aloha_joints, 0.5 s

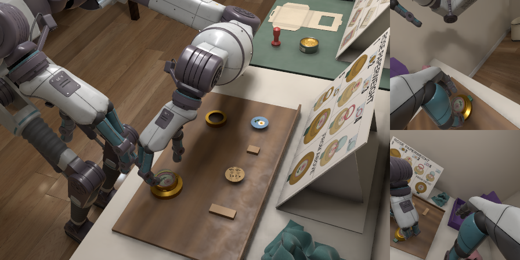R joints 83 76 -12 129 -102 97 -139, 580 -391 287, 0 0 -100, 100 0 0, 119, tips 21 -14 152, 30 130 154, 6 130 155. L joints 104 13 -67 102 87 -77 -25, 590 -222 75, 0 0 -100, 28 96 0, 58, tips 21 -19 153, 30 -97 155, 5 -97 155. Torso joints 288. Camera 1040 -778 834, -39 62 -68, 87 48 -7
[1.808, 0.230, -1.161, 1.776, 1.512, -1.351, -0.432, 0.49, 0.021, -0.019, 0.153, 0.030, -0.097, 0.155, 0.005, -0.097, 0.155, 1.452, 1.327, -0.217, 2.255, -1.776, 1.698, -2.422, 1.00, 0.021, -0.014, 0.152, 0.030, 0.130, 0.154, 0.006, 0.130, 0.155, 0.288]

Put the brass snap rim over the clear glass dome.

[1.796, 0.420, -1.092, 1.906, 1.610, -1.394, -0.479, 0.53, 0.021, -0.016, 0.153, 0.030, -0.100, 0.155, 0.005, -0.100, 0.155, 1.445, 1.330, -0.216, 2.255, -1.777, 1.693, -2.423, 1.00, 0.021, -0.014, 0.152, 0.030, 0.130, 0.154, 0.006, 0.130, 0.155, 0.289]
